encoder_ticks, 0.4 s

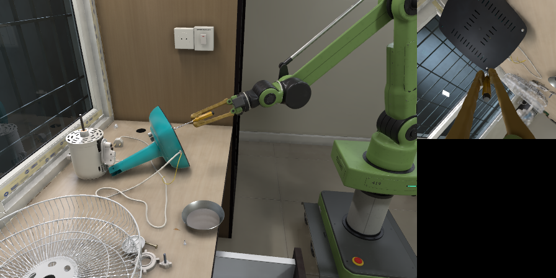R joints 69 18 128 -6 18 -50, 340 -809 198, 30 -90 -31, 44 42 -79, 10. Torso joints 14. Camera 1252 -644 606, -88 -12 -46, -13 99 0
2838,2256,3507,1981,2252,1483,10,14

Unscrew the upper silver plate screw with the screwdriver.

2835,2258,3513,1972,2254,2002,0,14
